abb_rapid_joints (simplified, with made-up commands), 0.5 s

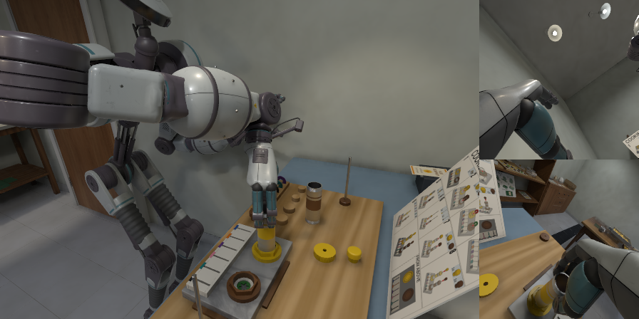R joints 130 40 -112 119 71 -105 148, 646 -193 158, 0 -1 -100, 34 -94 1, 39, tips 13 27 152, 35 86 155, 9 88 155. L joints -9 13 17 141 12 21 6, 477 313 249, 100 -1 -2, -2 9 -100, 119, tips 21 14 152, 30 -130 154, 6 -130 154. Torso joints 421. Base. Camera 876 -690 543, -47 79 -40, 87 49 -5
T_ROB_R: MoveAbsJ [130.0,40.2,-111.7,119.3,70.7,-105.3,147.6], v10, fine, tool0;
T_ROB_R: g_MoveTo 39.0;
T_ROB_R: Set_thumb [13.0,27.4,152.5];
T_ROB_R: Set_index [35.0,85.9,154.5];
T_ROB_R: Set_middle [8.6,87.8,155.2];
T_ROB_L: MoveAbsJ [-9.1,13.2,17.2,141.1,11.7,20.8,5.6], v10, fine, tool0;
T_ROB_L: g_MoveTo 119.0;
T_ROB_L: Set_thumb [21.4,13.6,151.9];
T_ROB_L: Set_index [29.9,-129.7,153.6];
T_ROB_L: Set_middle [5.8,-130.2,154.5];
Set_torso [421.1];
Set_base [0.0,0.0,0.0];

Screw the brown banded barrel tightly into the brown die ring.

T_ROB_R: MoveAbsJ [130.9,40.8,-111.3,120.2,70.5,-105.3,145.6], v20, fine, tool0;
T_ROB_R: g_MoveTo 52.8;
T_ROB_R: Set_thumb [21.4,20.3,153.0];
T_ROB_R: Set_index [34.1,95.5,154.5];
T_ROB_R: Set_middle [8.6,95.6,154.0];
T_ROB_L: MoveAbsJ [-9.2,13.2,17.2,141.1,11.7,20.8,5.6], v10, fine, tool0;
T_ROB_L: Set_thumb [21.4,13.5,151.9];
T_ROB_L: Set_index [29.9,-129.6,153.6];
T_ROB_L: Set_middle [5.8,-130.1,154.5];
